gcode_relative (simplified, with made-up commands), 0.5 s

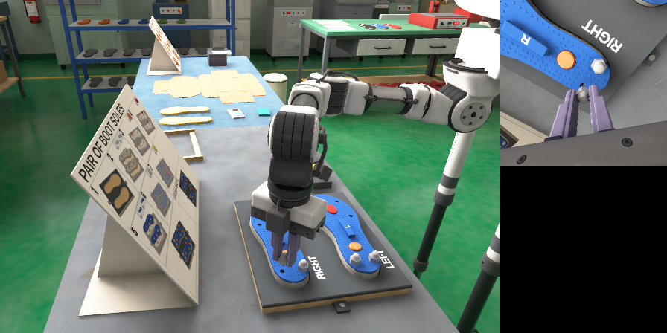R 692 413 73, 0 0 -100, -86 51 0, 16. Base. Camera 743 902 510, 2 -88 -48, -100 -3 2

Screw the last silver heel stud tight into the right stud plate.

G91 G1 X0.8 Y-0.8 Z-17.8 A0.0 B0.0 C0.0 S0.0
